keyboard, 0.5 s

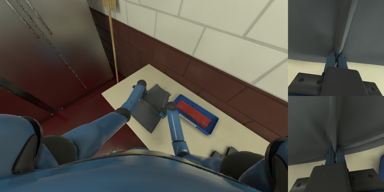R 148 810 345, -18 97 14, 58 -1 81, 7. L -17 809 515, 0 100 1, -71 1 -71, 11. Base. Camera 1647, 0 83 56, 100 0 0

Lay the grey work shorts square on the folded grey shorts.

R> r20 w1 e1 l2 x1 L> d1 r21 l1 x5
